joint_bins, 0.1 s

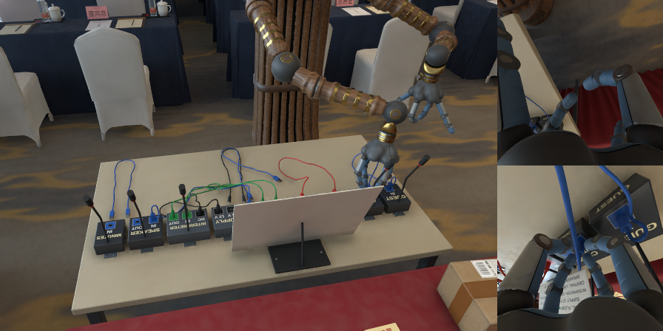R joints 0 65 -83 56 48 -87 56, 803 51 73, 19 -24 -95, 98 5 18, 26, tips 0 -24 178, 24 0 178, 0 21 177, -23 -1 178. L joints 79 64 -97 121 64 -97 -18, 535 381 162, 0 0 -100, -50 87 0, 24, tips 0 22 162, 143 0 160, 0 -22 162, -144 0 160. Torso joints 384. Base. Camera 1772 -589 965, -79 15 -60, 19 98 0

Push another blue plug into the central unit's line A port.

129 132 125 134 133 124 132 49 128 128 128 128 128 128 128 128 128 128 128 128 128 128 128 128 128 128 128 32 128 128 128 128 128 128 128 128 128 128 128 128 128 128 128 128
